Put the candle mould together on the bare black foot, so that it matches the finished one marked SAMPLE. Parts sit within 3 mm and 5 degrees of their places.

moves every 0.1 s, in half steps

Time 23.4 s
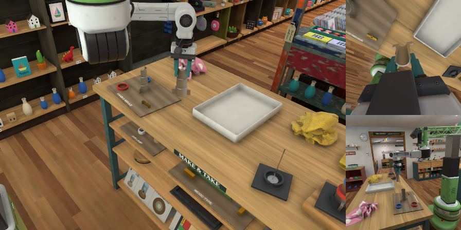C537 R515636495500600500599500487038e431578502

R540498453500536500500
R540498453500536500500
R541498451500538500500
R541496451500538500500
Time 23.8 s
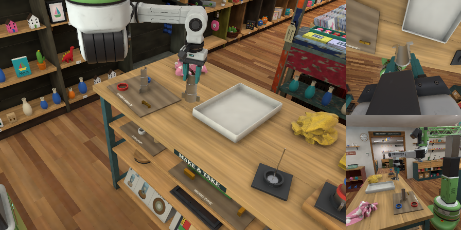C537 R524636484500600500592500460038e442578505

R543496453500536500500
R542496454500536500500e563492505
R543498453500538500500e564492504
R540498453500538500500e561496501
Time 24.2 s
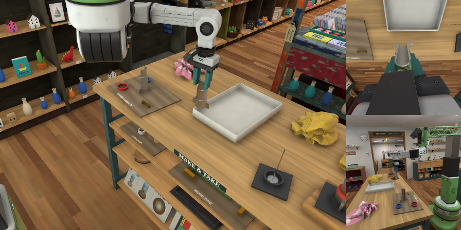C537 R533636474500600500577500437038e455577506

R540498453500536500500e559498500
R540496453499536499500e559496497
R541496451499536499500
R543496453500536500500
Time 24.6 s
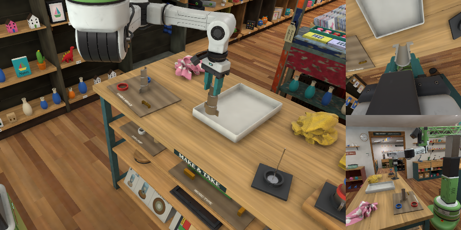C537 R542635464500600500557500418038e468577506

R541498451500538500500
R540498453501538499500
R540496453501536499500
R542496454500536500500e564490483
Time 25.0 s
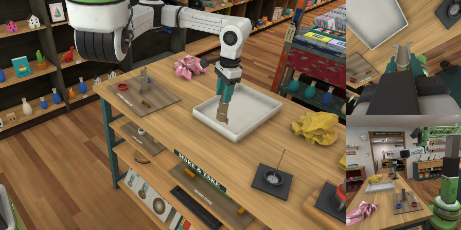C537 R551635454500600500533500405038e482577503

R542496454500536500500
R540496453500536500500
R541496451500538500500
R541498451500538500500
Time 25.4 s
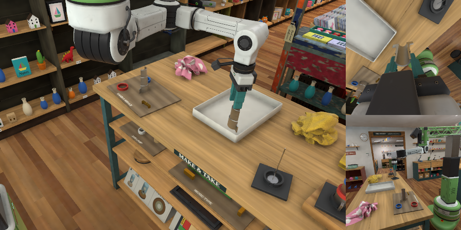C537 R560634444500600500505500400038e496576498

R541498451499536499500
R543500450499536499500e559492467
R546502447500536500500
R552508439501536499500
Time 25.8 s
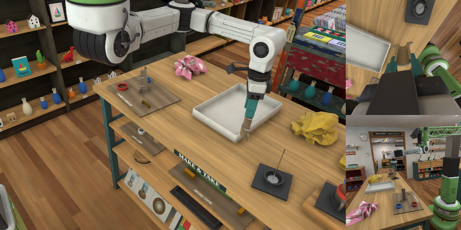C537 R568635434499600500481500402038e509575491

R556516432501536499500
R560528425500532500500
R560538422499526499500e570516431
R557544422499520499500e563516430
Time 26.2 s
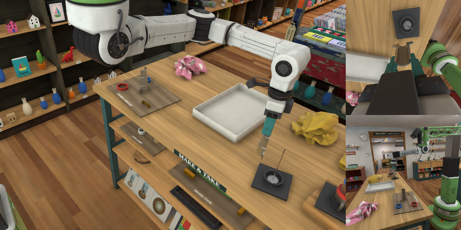C537 R583642417500600500457500410038e524578478

R552546428500512497500
R540542444501506499500
R526530462
R513514482
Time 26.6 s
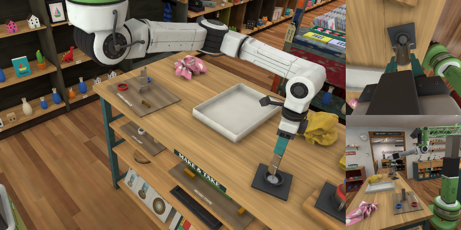C537 R590650406500600500453500412038e534582466

hold
R500498500
hold
R499500499
R497512500
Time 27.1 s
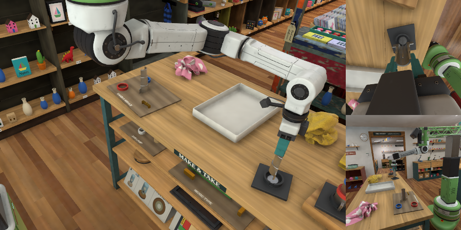C537 R591650406500600500453500412038e534583465

R497524500
R497528500
R500526500
R500520500
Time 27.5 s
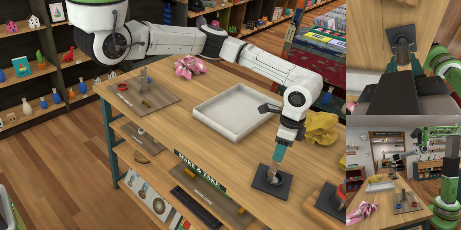C537 R590656406500600500453500412038e533586465

R499516501
R497514500e500500500
R497514500
hold
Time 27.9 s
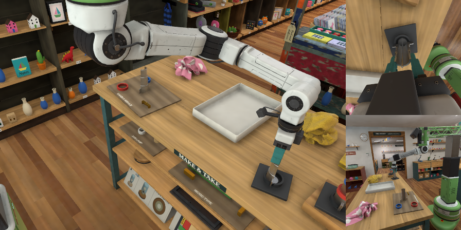C537 R590659406500600500453500412038e533587464

hold
hold
R500500500499500501518
hold
hold
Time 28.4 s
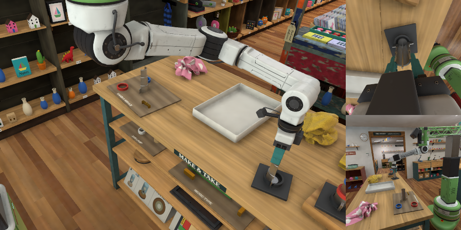C537 R590660406500600500453500412038e533588464

hold
hold
hold
hold
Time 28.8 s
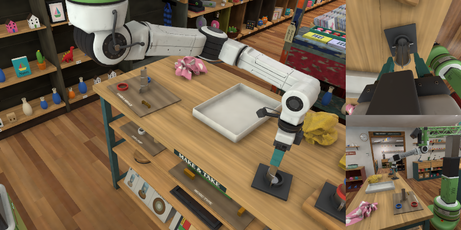C537 R590660406500600500453500412056e533588464

hold
R492490503
R479474511
R462456525
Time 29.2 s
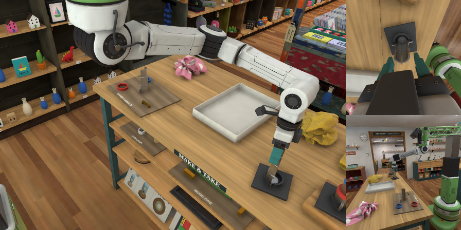C537 R588657407500600500453500412056e532587466

R444444541
R432442557e447468571
R427452566e437472572
R424466575e426478573
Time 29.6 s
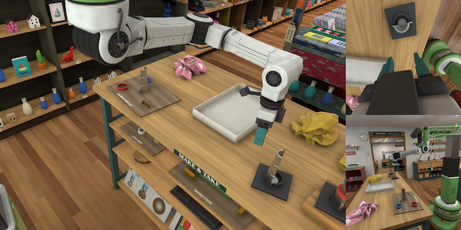C537 R574646418501600500453500412056e521581481

R425478580e417484571
R426486584e410486567
R428494586e405490560
R429498587
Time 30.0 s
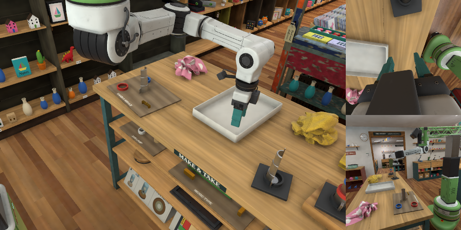C537 R560643433500600500453500412056e501578495

R431502588
R431502588
R429502587e390488532
R429502587e385504523
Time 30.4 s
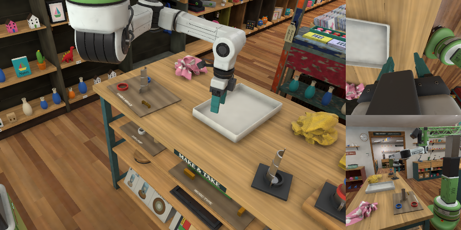C537 R543643454500600500453500412056e478577504

R431502588501502501500e383522513
R431502588e387514506
R431502586e391496501
R429502587e395494494
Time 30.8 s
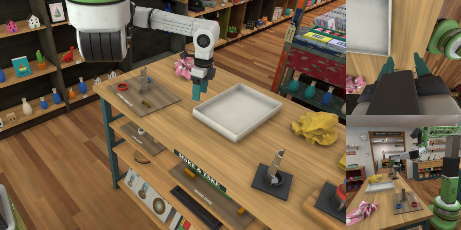C537 R528644473500600500452500412056e453579506

R431502588e396518484
R432502587e401524478
R431502586e410504478
R429502587e418490477
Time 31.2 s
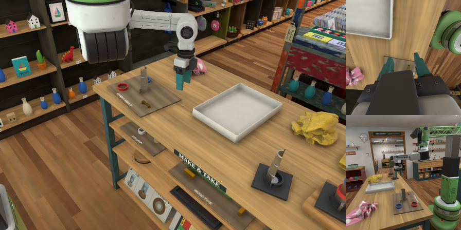C537 R513644492500600500452500412056e431582501

R431502588e427488477
R432502587e439488478
R431502586e445490477
R429500587e451492477
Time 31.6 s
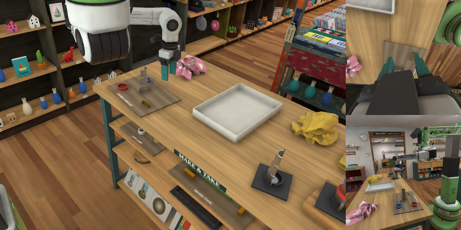C537 R498645511500600500452500412056e417579496

R431500588e461490481
R431502588
R431502586
R432504584
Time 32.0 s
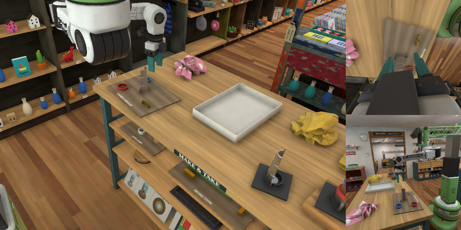C537 R483645530500600500452500412056e410578492

R433506583e491500495
R448514566e499502499
R471526538e503512500
R489528515e503512500
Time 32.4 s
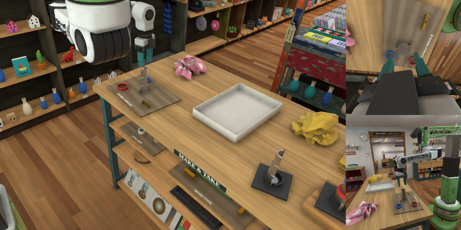C537 R472649543500600499452500412056e409580491

R497516503
hold
hold
R500498500
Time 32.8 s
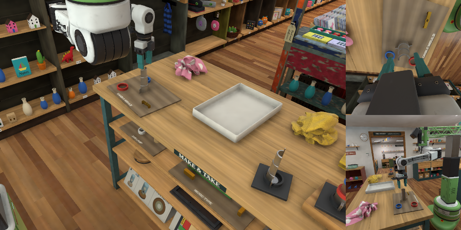C537 R472651544500600500452500412056e409580491

R500504500
R500518500
R501532499
R501540499
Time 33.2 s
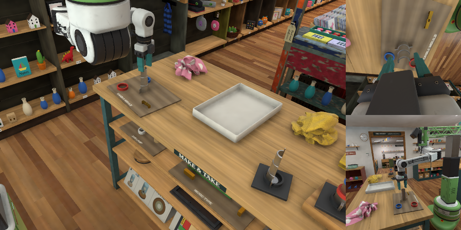C537 R472656544500600500452500412056e409582491

R500538500
R500532500
R501522499500500500476
R500510500
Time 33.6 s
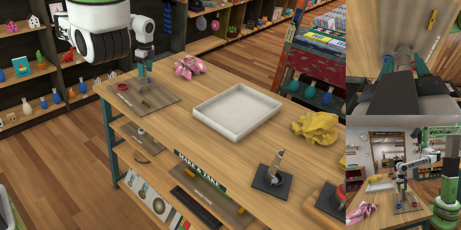C537 R472662544500600500452500412056e411587491

R500502500
hold
hold
hold
hold
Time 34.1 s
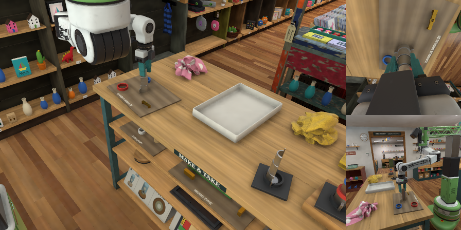C537 R472662544500600500452500412038e411587491

R500478500500500500492
R501452499e490468502
R505420494e490452505
R516402485e490444505
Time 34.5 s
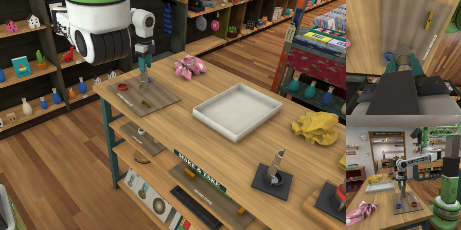C537 R472653543500600500452500412038e409581491

R534404469
R553426451
R571456437e523500513
R580484427e530524514
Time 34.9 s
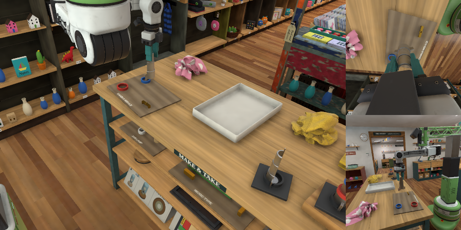C537 R483637534500600500452500412038e411575494

R583498424
R583498424
R583496424
R584496422e561506525
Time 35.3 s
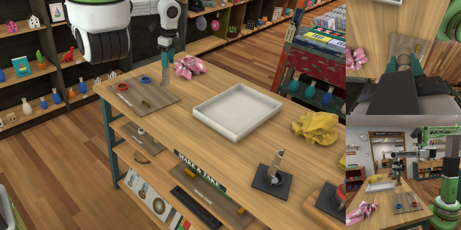C537 R501636518500600500452500412038e421579498

R584496422e564502525
R584496422e575502525
R583498424e580504522
R583498424e586504518
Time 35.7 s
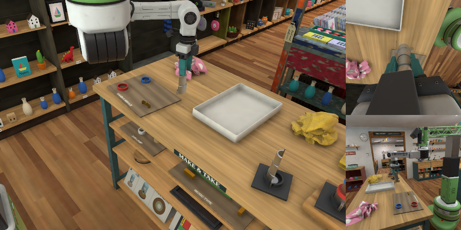C537 R519636501499600500452500412038e437579503

R583496424e590492517
R584496422e593488514
R583496424e599494506
R583498424e603500499
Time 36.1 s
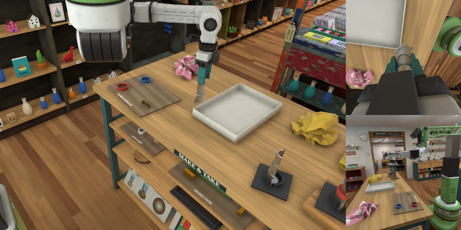C537 R537636485499600500452500412038e458578506

R583498424e604504492
R584496422e604502486
R584496422e605502479
R583496424e602500474
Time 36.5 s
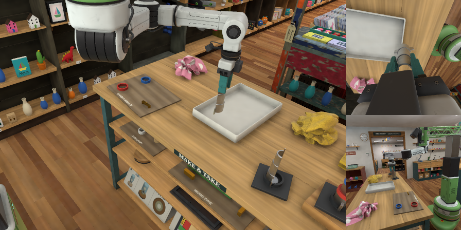C537 R555635468499600500452500412038e481578503

R583496424e600500467
R583496424e599500460
R583496424e595498454
R583496424e592494449
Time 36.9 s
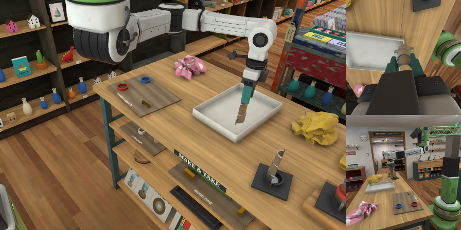C537 R573635452499600500452500412038e503578494

R583496424e592494440
R584496422e586498435
R583498424e584494428
R583498424e577494424
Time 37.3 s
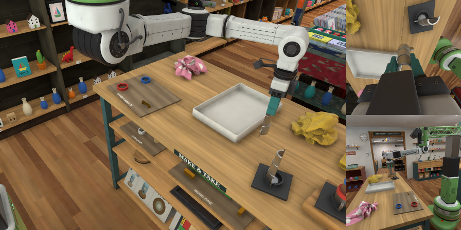C537 R591634435499600500452499412038e522577480

R583496424e577490416
R577502421e569496412
R550518418e550516424
R517538416
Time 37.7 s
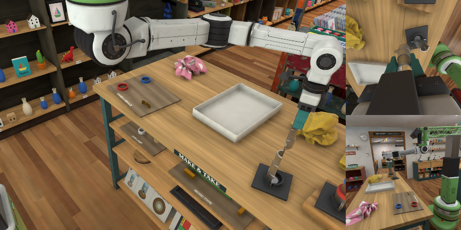C537 R606636418499600500452500412038e537577462

R481554423
R457560434
R454552453
R464534468
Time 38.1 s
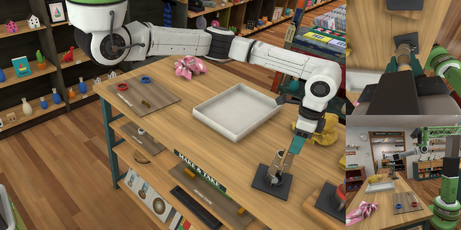C537 R600648404500600500452500412038e538586458

R481516485
hold
hold
hold
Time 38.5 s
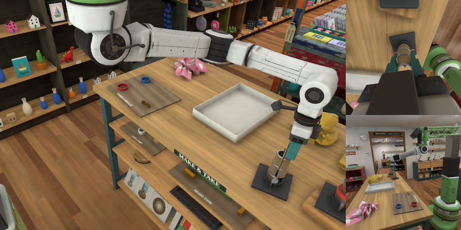C537 R598650402500600500452500412038e537587458

R494510503
R490522505500498500500e493508507
R492528503e493510505
R497526500e497508500
